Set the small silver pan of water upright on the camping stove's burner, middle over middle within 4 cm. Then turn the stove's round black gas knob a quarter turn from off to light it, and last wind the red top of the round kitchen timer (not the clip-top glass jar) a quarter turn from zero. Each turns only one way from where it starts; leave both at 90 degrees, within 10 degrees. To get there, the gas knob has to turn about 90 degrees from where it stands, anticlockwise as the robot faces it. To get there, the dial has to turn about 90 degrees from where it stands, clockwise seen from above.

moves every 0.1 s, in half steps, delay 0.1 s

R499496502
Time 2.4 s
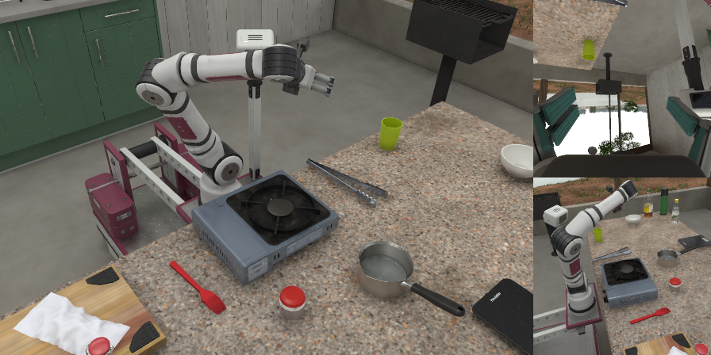C539 R528641528533556576410495543120e433636517

R499502502e509490532
R498516503e528486579
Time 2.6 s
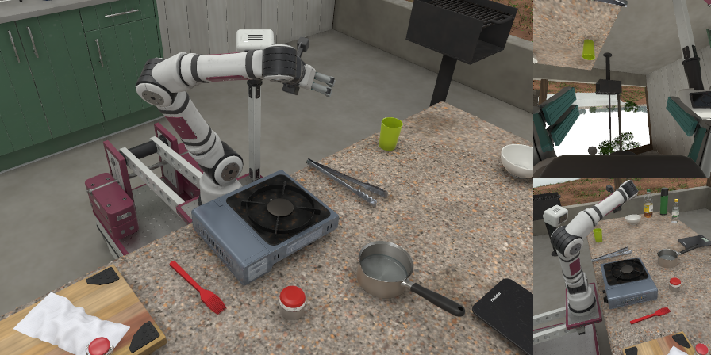C539 R528641528533556576410495543120e434635519

R499532504e546494602
R500542503e554508595
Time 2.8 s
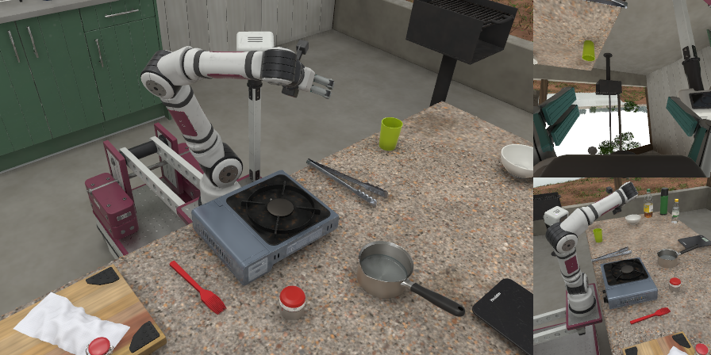C539 R528644528533556576410495543120e436634524

R499542504e552518577
R498536503e548524559
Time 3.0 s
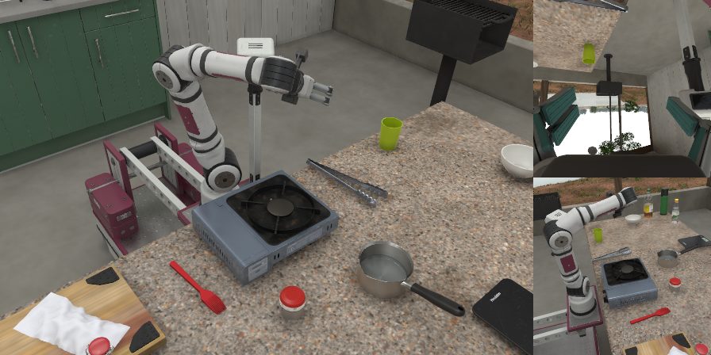C539 R528650528533556576410495543120e444636539

R498522503e545520546
R499504502498500499500e532506531
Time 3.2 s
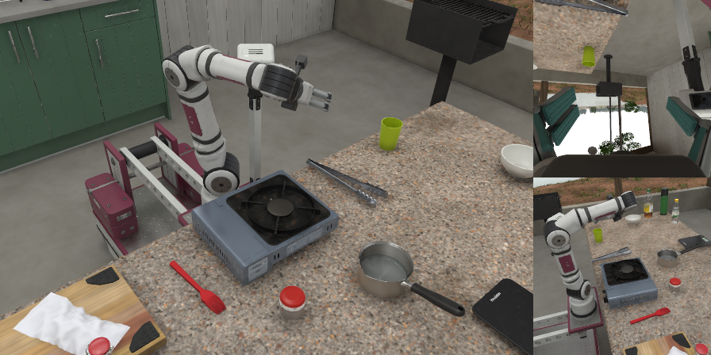C539 R528653528533556576410495543120e446638541

hold
hold
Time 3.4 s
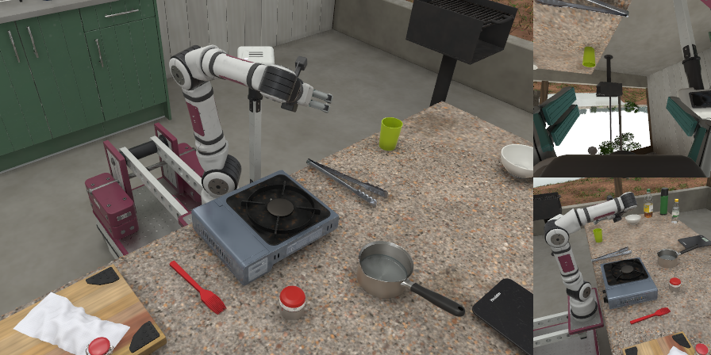C539 R529653528533556576410495543120e450639545

hold
hold
R514520501491494498500
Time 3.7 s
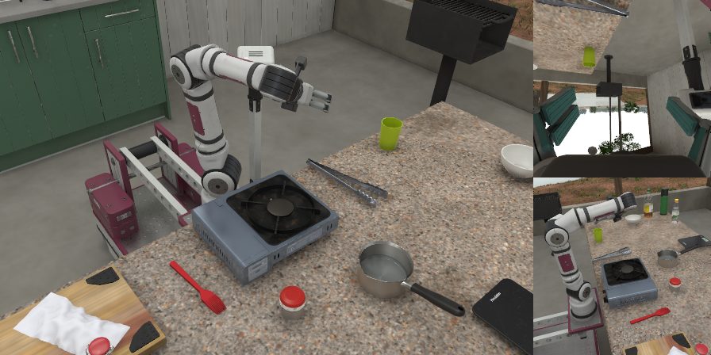C539 R529653528533556576410495543120e450639545

R531546498482490497500
R546564495475486496500
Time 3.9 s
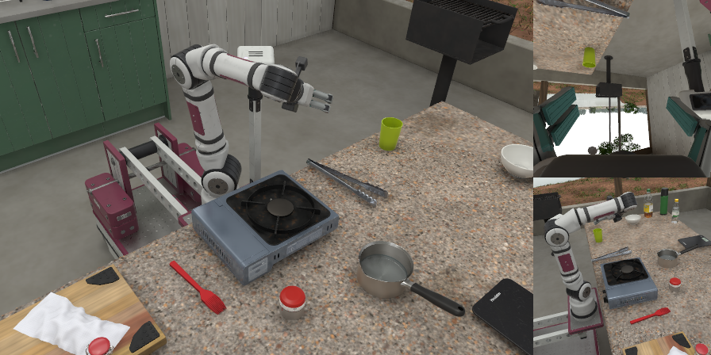C539 R530655528532558575409497542120e451638545

R554572488470486493490
R559576482464486491500
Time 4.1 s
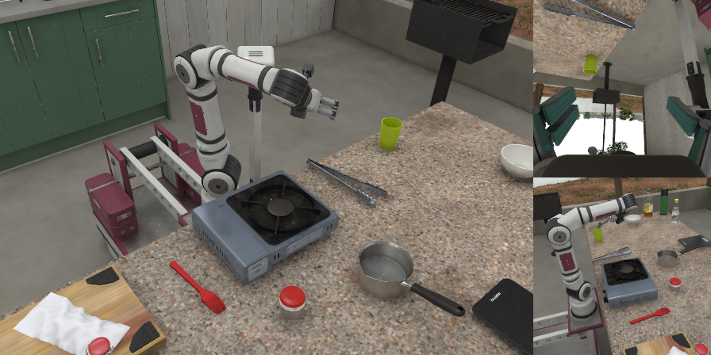C539 R534662528529564571407501537120e454638545

R555568474464486491480
R552560467466484492500
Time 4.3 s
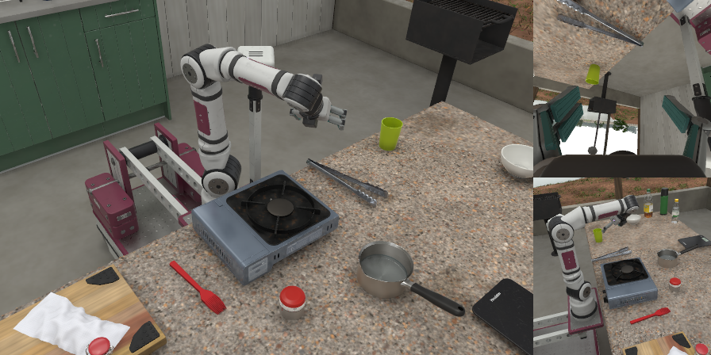C539 R542672525527573563405510529107e461637544

R550552463466482492487
R546544459465482494500
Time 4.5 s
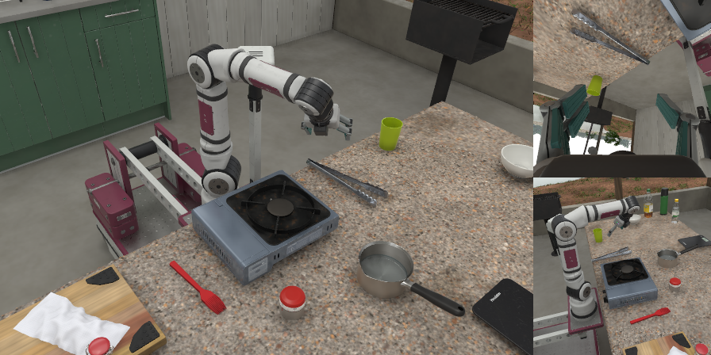C539 R547678522526578557404515523097e464637544

R544538455466480495489
R540530453468480499500
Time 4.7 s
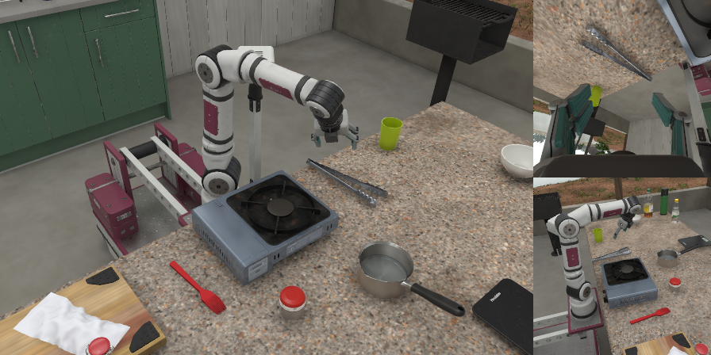C539 R553684516523585547403520512084e472638543

R538526453468480499490
R536524452468478499500
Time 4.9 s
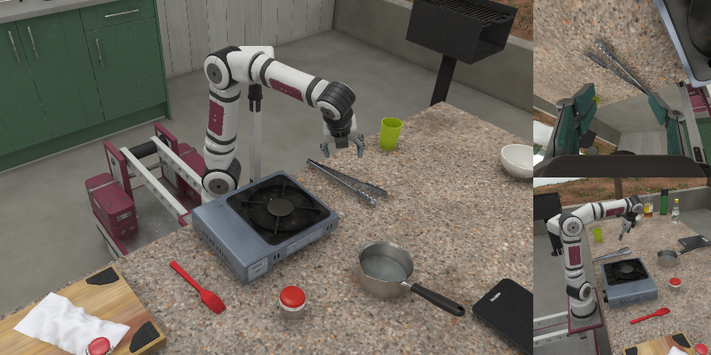C539 R557687512521589541402521504077e475638543

R533520450470476500490
R531518448469476502500
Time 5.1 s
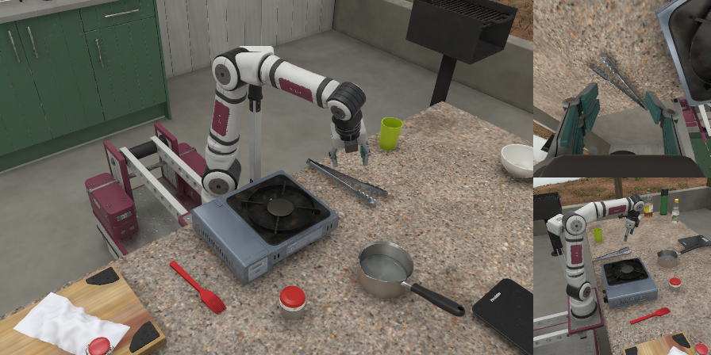C539 R562691506517594530403521490065e484639542

R530514447469478502490
R530512447470478500500
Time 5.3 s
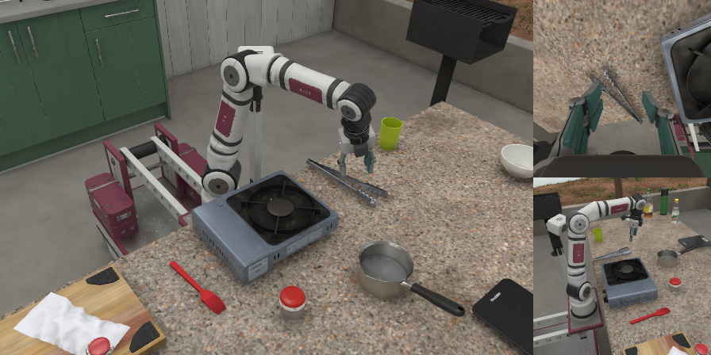C539 R565693500514597521404518479056e488640541

R530514447469476502495
R530514447469476502500
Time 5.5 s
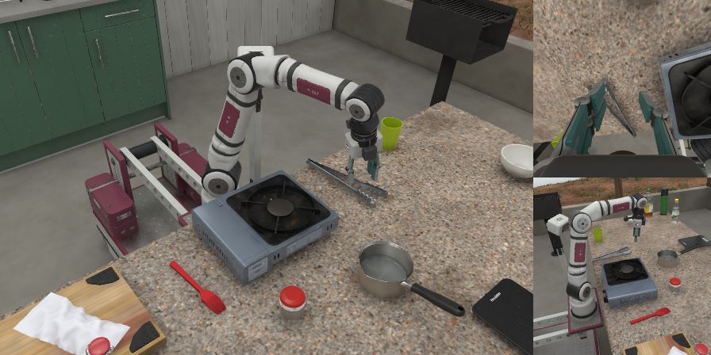C539 R568694495513598513405516472049e491641541

R530512447470476500500
R528512449470478500500e529510504
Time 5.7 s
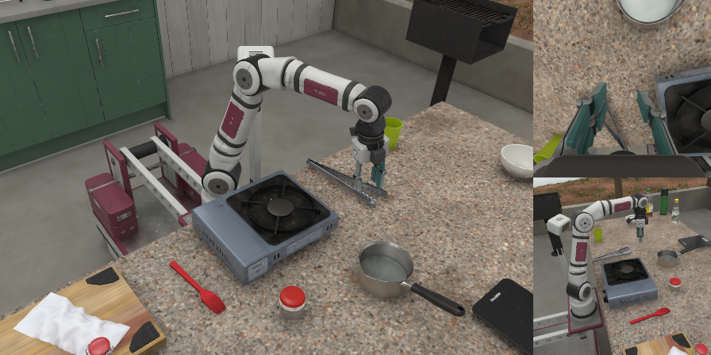C539 R571696489511599503409511461045e494642541

R530514447468478499500
R530516447470478497500
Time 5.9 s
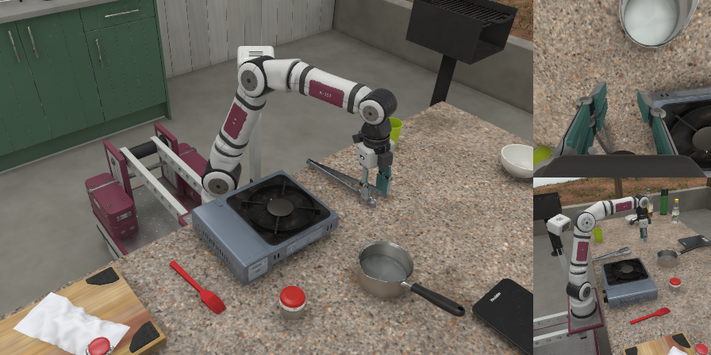C539 R576698482511599491413505450045e499644541

R528518446470478497500
R530524450469478494500
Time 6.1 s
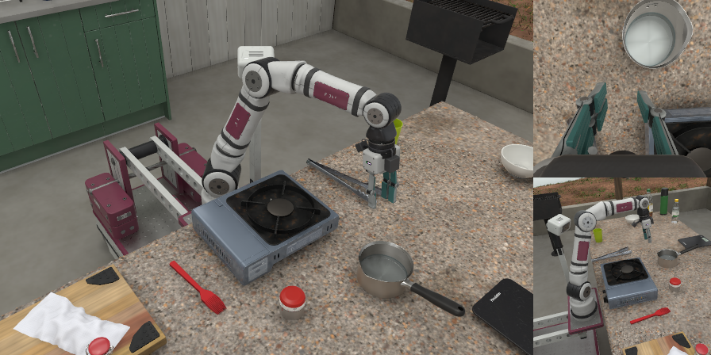C539 R578700478512598484417501445045e500644541

R530528453470480493500
R523528462476484495500
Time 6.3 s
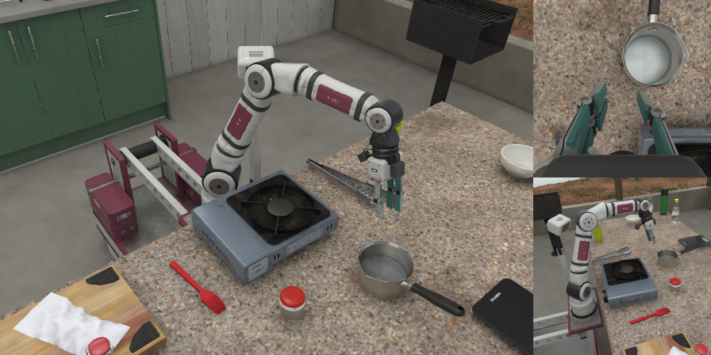C539 R582703472515595474422495438045e501644541

R516526475484488495500
R507514488491494496500
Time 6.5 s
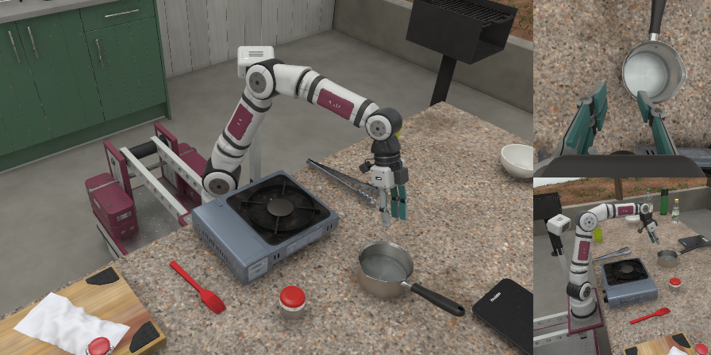C539 R585706467519592466426491433045e502645541

hold
hold
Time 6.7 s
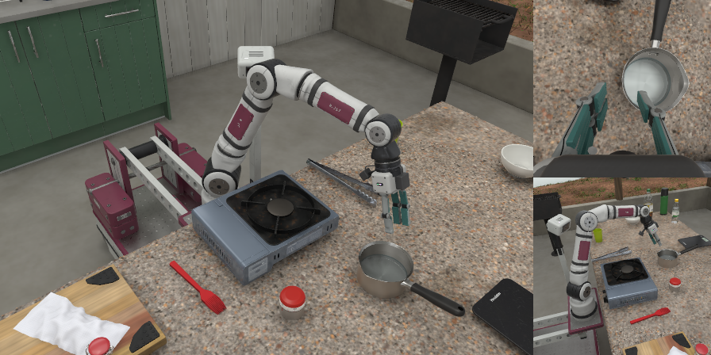C539 R586709466521591464428489432045e502645541

hold
hold
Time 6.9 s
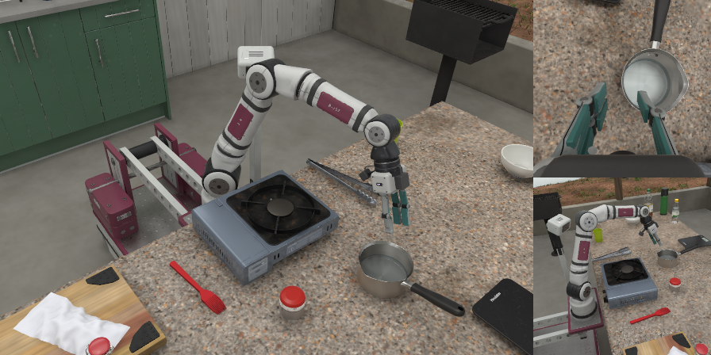C539 R586709466521591463428489432045e502645541

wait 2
R496494502
hold
R497494500
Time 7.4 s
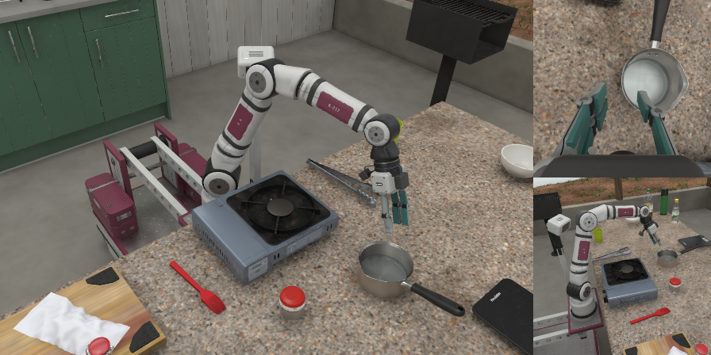C539 R585708466521591463428489432045e502644541

hold
hold
R502514491
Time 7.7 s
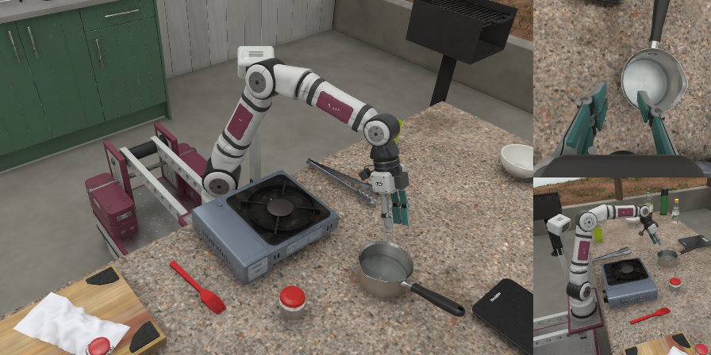C539 R585708466521591463428489432045e502645541

R506532482500500500497
R508546476
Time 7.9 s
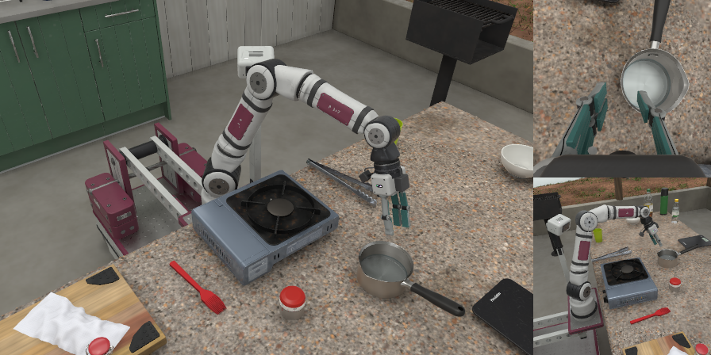C539 R586712464521591463428489432045e504645540

R509548474498502499493
R510550473
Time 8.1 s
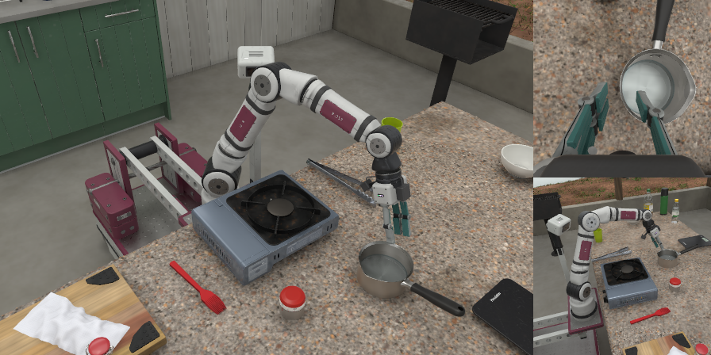C539 R587716462521591463427489432039e505646539

R511546478
R508538483
